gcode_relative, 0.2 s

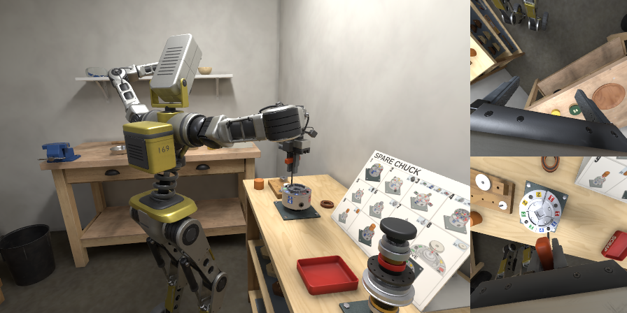R 264 -416 194, -3 1 -100, -26 -97 0, 15. L 331 316 410, 0 0 -100, 0 100 0, 110. Base. Camera -552 -799 509, 74 60 -28, 62 -78 -3

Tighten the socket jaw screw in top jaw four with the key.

T1 G91 G1 X0.0 Y-0.4 Z-1.9 A0.0 B0.0 C0.0 S0.0
